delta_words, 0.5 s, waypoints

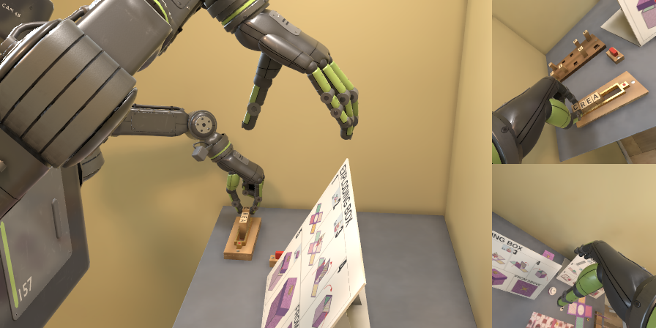R 56 245 731, 0 100 0, 98 0 -18, 96, tips 15 -12 123, 21 106 124, 4 106 125, -13 107 122, -28 104 102. L -13 648 1322, -1 100 3, -99 -1 13, 4, tips 16 -33 123, 17 -59 125, 6 -45 62, -10 -43 56, -22 -42 51. Base. Camera 1504, -1 38 93, 100 2 0

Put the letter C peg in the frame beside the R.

R right 0 tipaway 0 L down 8 away 1 tipaway 0 open 8t500505500i500496500m500500500r500500500l500500500 B500500500
